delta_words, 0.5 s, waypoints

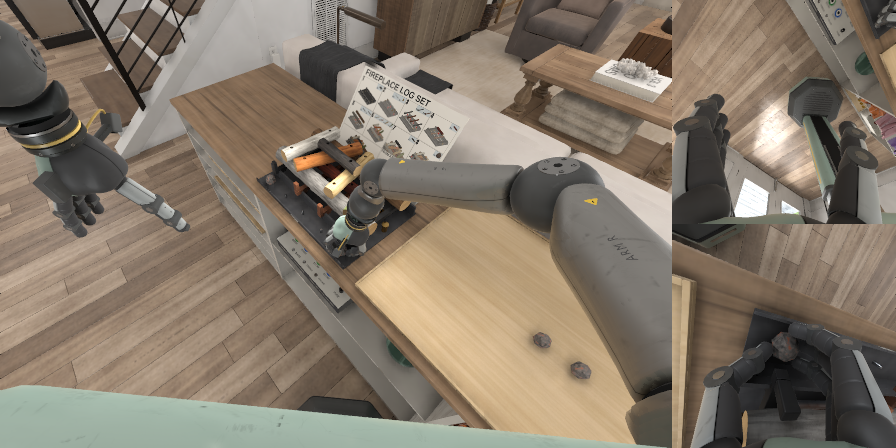R 19 702 444, -21 97 9, -89 -23 40, 29, tips 0 -22 145, 23 14 145, 0 25 147, -23 16 145. L -314 352 274, 0 100 0, 100 0 -8, 126, tips 0 76 145, 23 -74 147, 0 -74 147, -23 -74 147. Base. Camera 734, 0 80 60, 100 0 0

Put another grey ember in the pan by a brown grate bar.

R right 0 open 16t500492500i500513501m500506499r500512501 L right 0 B500500500
